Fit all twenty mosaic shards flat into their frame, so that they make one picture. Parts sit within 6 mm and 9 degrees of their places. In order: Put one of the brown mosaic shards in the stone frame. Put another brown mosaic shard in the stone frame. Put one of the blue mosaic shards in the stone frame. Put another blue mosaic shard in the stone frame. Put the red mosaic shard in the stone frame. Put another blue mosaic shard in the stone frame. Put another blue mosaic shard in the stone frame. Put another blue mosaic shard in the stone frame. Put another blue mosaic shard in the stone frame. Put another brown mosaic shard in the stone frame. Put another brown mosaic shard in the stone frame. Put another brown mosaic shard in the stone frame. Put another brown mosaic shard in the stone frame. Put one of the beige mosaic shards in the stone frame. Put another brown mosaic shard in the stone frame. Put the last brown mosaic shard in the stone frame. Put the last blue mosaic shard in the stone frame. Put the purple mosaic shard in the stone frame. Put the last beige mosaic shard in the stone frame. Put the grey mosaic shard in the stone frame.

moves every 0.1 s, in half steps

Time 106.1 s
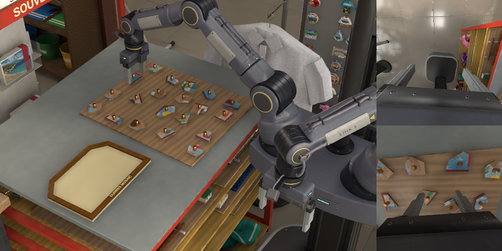C539 R449802688496600503556499583064e507707644 L554765484500600500422500562110e625679507

R600504455498498499460
R600504455498498499473
R597504454497496497500
R598502456
R598502456
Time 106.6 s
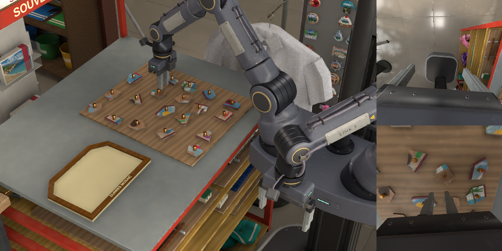C539 R476803675497600502554500584023e520691636 L554765484500600500422500562110e625679507

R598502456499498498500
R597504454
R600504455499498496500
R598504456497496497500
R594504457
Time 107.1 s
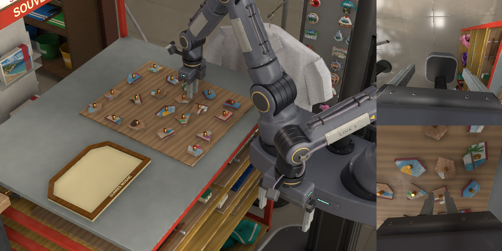C539 R502805663499600501552500585023e531682627 L554765484500600500422500562110e624679507

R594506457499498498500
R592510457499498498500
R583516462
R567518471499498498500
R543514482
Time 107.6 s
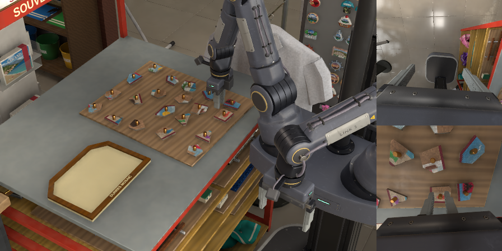C539 R525808652500600501551499586023e536678622 L554765484500600500422500562110e624679507

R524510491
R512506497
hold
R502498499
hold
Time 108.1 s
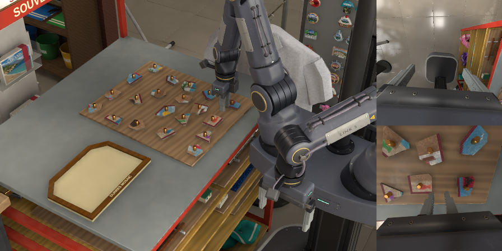C539 R528810651500600501550499586023e536679622 L554765484500600500422500562110e624679507

hold
R495500495500496500500
R485500490498492501500
R474498480498486501500
R466498474500482500500
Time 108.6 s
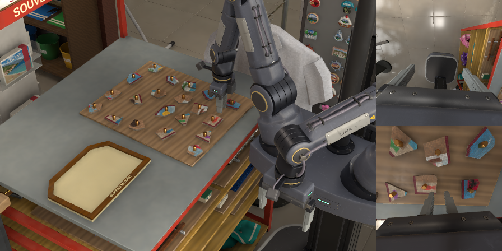C539 R524810648500600500545500589023e536678622 L554765484500600500422500562110e624679507

R466498474500484500500
R471500479500486500500
R482500486501490502500
R492498492
R497498497500498500500
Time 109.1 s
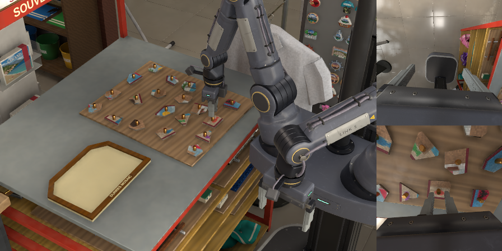C539 R517810644500600501535500594023e536678621 L554765484500600500422500562110e624679507

hold
R502500499
hold
hold
hold
R502508501
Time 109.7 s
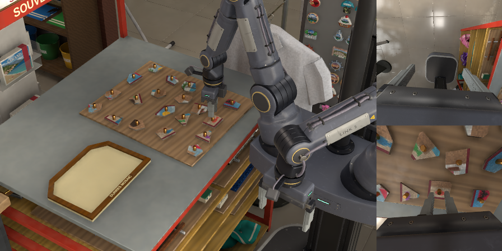C539 R517810644500600501534499594023e536678621 L554765484500600500422500562110e624679507

R502518501
R502524501
R502524499
R502520499
R502512501
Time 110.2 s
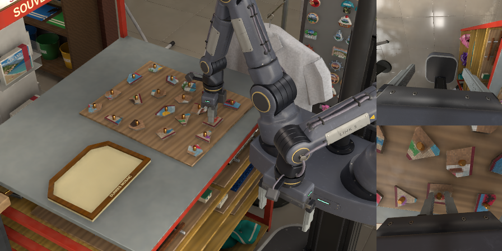C539 R517816644500600500535500594023e531682626 L554765484500600500422500562110e624679507

R502506501
hold
hold
R502498499500500500477
hold
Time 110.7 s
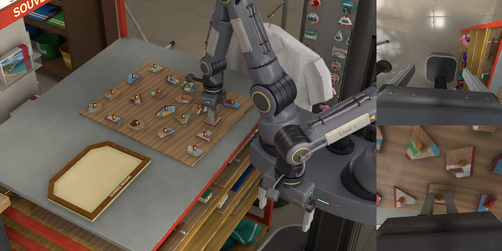C539 R517817644500600500535499594023e530682627 L554765484500600500422500562110e624679507

hold
hold
hold
hold
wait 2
R502480501
